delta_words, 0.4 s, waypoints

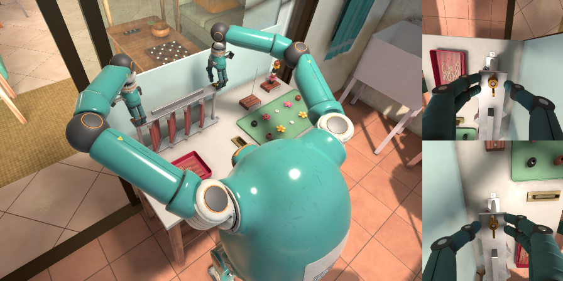R 52 684 914, -1 100 1, 61 1 -79, 39, tips 0 -28 146, 12 28 147, -12 27 147. L -260 686 675, -1 100 1, -61 -1 79, 38, tips 0 28 146, 12 -27 147, -12 -27 146. Base. Camera 1746, 4 77 64, 100 -5 0

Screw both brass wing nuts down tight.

R right 31 up 6 near 6 tipnear 1 open 1t500500500i500500500m500500500 L right 28 up 7 near 5 tipnear 1 tipright 1 open 1t500500500i500500500m500500500 B500500500
